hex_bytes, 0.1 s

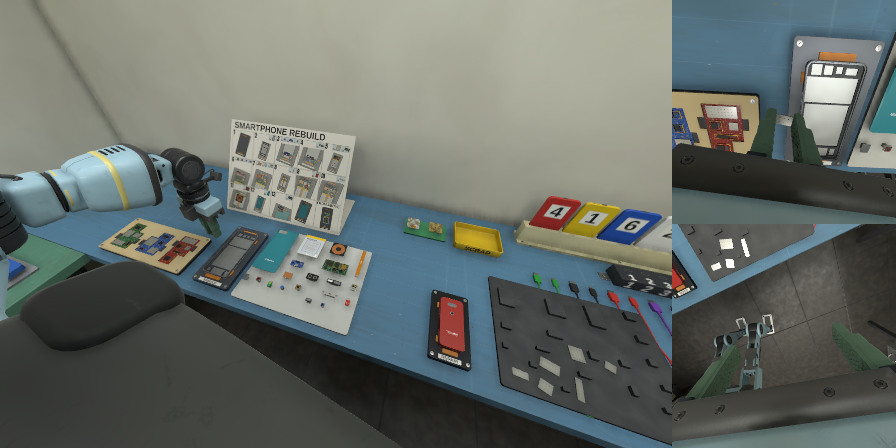R 458 237 -45, 0 100 0, 88 0 -48, 110. L -351 491 496, 0 100 0, 87 0 -49, 20. Base. Head 29 43. Camera 1379, 0 68 73, 100 0 0

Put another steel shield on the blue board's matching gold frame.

800800800800800800000800800800800800800DB87FD8B9840800800
